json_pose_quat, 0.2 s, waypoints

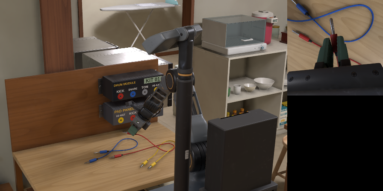R 604 -1 100, 44 35 -83, 61 -79 -1, 12. Base. Camera -1197 964 987, 82 -47 -33, -49 -87 0
{"arm": {"position": [0.604, -0.001, 0.100], "rotation": [0.098, -0.906, -0.308, -0.275], "gripper": 0.012}, "base": [0.000, 0.000, 0.000]}

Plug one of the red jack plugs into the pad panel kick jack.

{"arm": {"position": [0.628, -0.030, 0.112], "rotation": [0.059, -0.940, -0.179, -0.286], "gripper": 0.000}}
